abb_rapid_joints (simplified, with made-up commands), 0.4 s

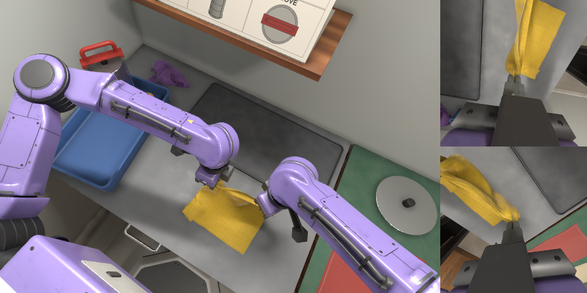R joints 130 34 51 115 -41 -79 26, 435 -123 137, -1 0 -100, 87 -50 0, 2. L joints 108 29 76 111 -47 -97 23, 419 42 137, 0 0 -100, -100 -9 0, 3. Torso joints 682. Base. Camera 219 -79 798, 40 22 -89, 55 -84 4
T_ROB_R: MoveAbsJ [130.5,34.3,51.2,115.0,-41.2,-79.0,25.7], v10, fine, tool0;
T_ROB_R: g_MoveTo 1.9;
T_ROB_L: MoveAbsJ [108.3,28.6,76.4,110.6,-47.1,-96.6,23.4], v10, fine, tool0;
T_ROB_L: g_MoveTo 2.6;
Set_torso [682.0];
Set_base [0.0,0.0,0.0];

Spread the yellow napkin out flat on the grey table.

T_ROB_R: MoveAbsJ [129.7,33.8,51.0,114.1,-41.9,-78.3,25.2], v20, fine, tool0;
T_ROB_R: g_MoveTo 0.0;
T_ROB_L: MoveAbsJ [106.9,28.5,76.9,109.7,-48.2,-97.0,23.1], v20, fine, tool0;
T_ROB_L: g_MoveTo 0.0;
